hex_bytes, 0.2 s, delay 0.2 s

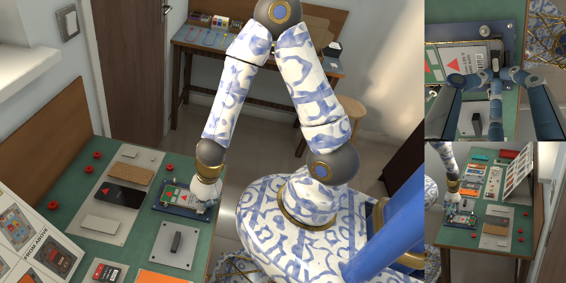R 63 707 499, 3 99 10, 73 5 -69, 5, tips 0 -11 146, 13 8 146, -4 4 142. Base. Camera 737, 9 66 74, 99 -13 0

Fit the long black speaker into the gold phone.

7E58037FD80D81981DFFF8008008008008008007F2802813800800800
